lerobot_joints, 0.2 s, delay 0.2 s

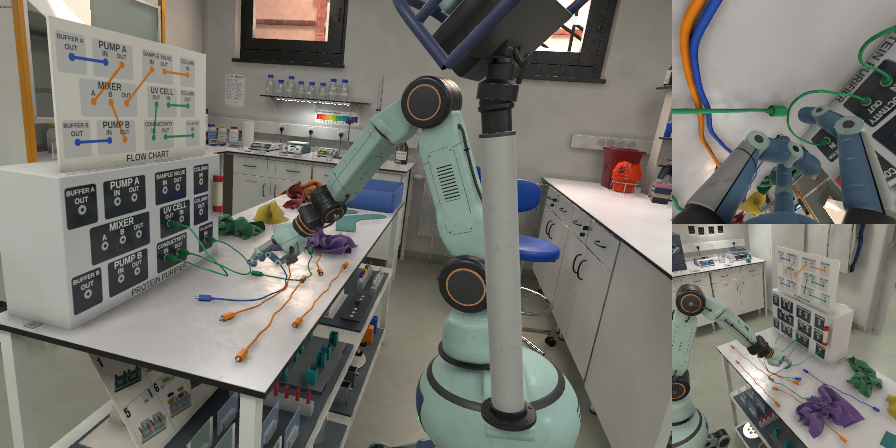R joints 14 4 128 110 14 -121, 491 -80 40, 67 2 -74, 74 2 67, 38, tips 0 28 102, 23 14 146, -23 13 146. Torso joints 145. Base. Camera 10 928 455, 27 -93 -25, -95 -29 8
{"j1.pos": 14.4, "j2.pos": 4.0, "j3.pos": 128.5, "j4.pos": 110.5, "j5.pos": 13.7, "j6.pos": -120.9, "grip.pos": 27, "thumb_x.pos": 0.0, "thumb_y.pos": 28.5, "thumb_z.pos": 102.3, "index_x.pos": 23.2, "index_y.pos": 13.7, "index_z.pos": 146.4, "middle_x.pos": -22.9, "middle_y.pos": 13.0, "middle_z.pos": 146.5, "t1.pos": 144.8, "forward.pos": 0.0, "left.pos": 0.0, "turn_left.pos": 0.0}

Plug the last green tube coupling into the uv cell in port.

{"j1.pos": 14.4, "j2.pos": 5.4, "j3.pos": 128.7, "j4.pos": 116.5, "j5.pos": 14.3, "j6.pos": -127.1, "grip.pos": 27, "thumb_x.pos": 0.0, "thumb_y.pos": 28.1, "thumb_z.pos": 101.9, "index_x.pos": 23.1, "index_y.pos": 13.7, "index_z.pos": 146.5, "middle_x.pos": -23.2, "middle_y.pos": 13.2, "middle_z.pos": 146.6, "t1.pos": 144.8, "forward.pos": 0.0, "left.pos": 0.0, "turn_left.pos": 0.0}
